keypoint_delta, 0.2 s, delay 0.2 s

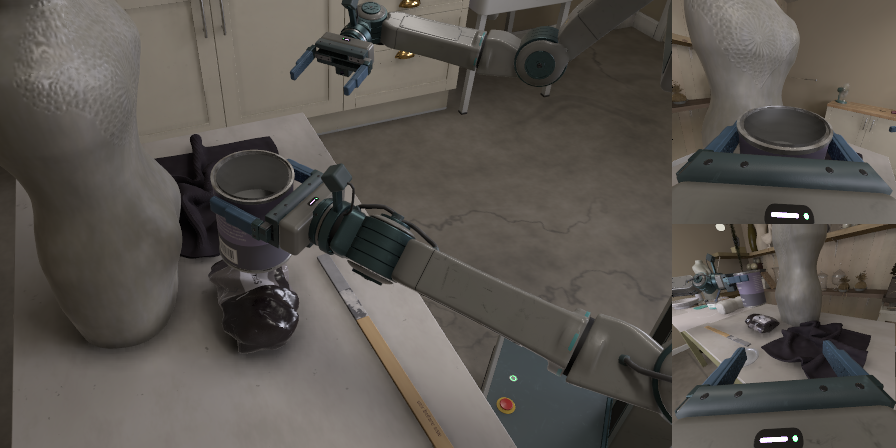R -25 584 1069, -48 18 -86, -87 0 49, 110. L -115 506 643, -83 -5 56, 56 0 83, 104. Camera 756, 0 67 74, 100 -1 0

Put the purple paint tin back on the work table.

R500500501501499501501499501 L490494428434504439507504439
